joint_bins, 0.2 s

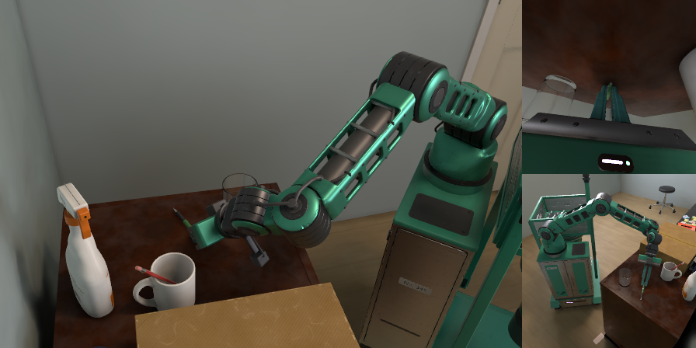R joints -72 55 2 66 66 42 46, 705 531 17, 59 -28 -76, 43 90 0, 11. Camera 276 1173 801, 33 -71 -62, -89 -46 6

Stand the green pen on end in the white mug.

131 119 134 136 127 119 141 0
